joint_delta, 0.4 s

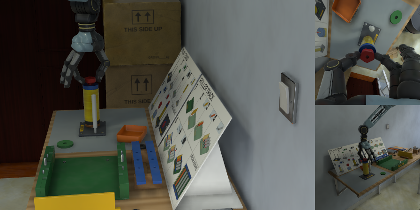R joints -52 68 25 70 -32 49 -137, 410 755 202, 1 0 -100, -75 -66 -1, 36, tips 0 -31 175, 30 95 176, 0 28 177, -30 95 176. Torso joints 760. Camera 1217 -962 723, -29 90 -32, 95 30 -1

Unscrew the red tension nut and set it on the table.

R527512551504438514240503t500499500i500500500m500502500r500500500
